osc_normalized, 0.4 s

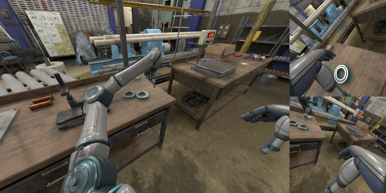R 472 -51 241, -9 21 -97, 90 43 0, 93, tips 15 -10 122, 21 103 119, 4 105 123, -13 105 119, -28 101 98. L 596 465 176, 0 0 -100, -60 -80 0, 93, tips 15 21 117, 21 -114 113, 4 -116 117, -12 -117 113, -29 -111 91. Camera 112 61 500, 57 57 -59, 70 -71 0

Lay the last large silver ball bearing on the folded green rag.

[0.000, 0.000, 0.000, 0.000, 0.000, 0.000, -1.00, 0.000, 0.000, 0.000, 0.000, 0.000, 0.000, 0.000, 0.000, 0.000, 0.000, 0.000, 0.000, 0.000, 0.000, 0.000, -0.001, 0.007, -0.005, 0.000, 0.000, 0.000, -1.00, 0.000, 0.000, 0.000, 0.000, 0.000, 0.000, 0.000, 0.000, 0.000, 0.000, 0.000, 0.000, 0.000, 0.000, 0.000]
